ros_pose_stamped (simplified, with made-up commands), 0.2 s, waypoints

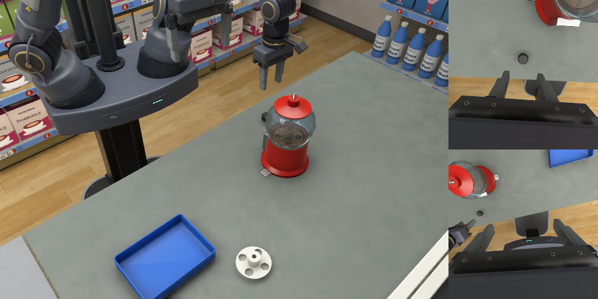R 439 75 1174, 0 0 -100, 0 -100 0, 110. L 360 342 945, 0 0 -100, 11 -99 1, 50. Base. Camera 1087 -282 1590, -61 39 -70, 54 84 0
right_pose: {position: {x: 0.4386, y: 0.0750, z: 1.1736}, orientation: {x: 1.000, y: 0.000, z: -0.001, w: 0.001}}
right_gripper: {position: 0.1100}
left_pose: {position: {x: 0.3605, y: 0.3417, z: 0.9449}, orientation: {x: 0.998, y: 0.055, z: 0.002, w: 0.003}}
left_gripper: {position: 0.0499}
base: {forward: 0.0000, left: 0.0000, turn_left: 0.000}

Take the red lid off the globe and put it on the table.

right_pose: {position: {x: 0.4389, y: 0.0750, z: 1.1736}, orientation: {x: 1.000, y: 0.000, z: -0.001, w: 0.001}}
left_pose: {position: {x: 0.3665, y: 0.3395, z: 1.0010}, orientation: {x: 0.999, y: -0.032, z: -0.002, w: 0.001}}
base: {forward: 0.0000, left: -0.0002, turn_left: 0.000}
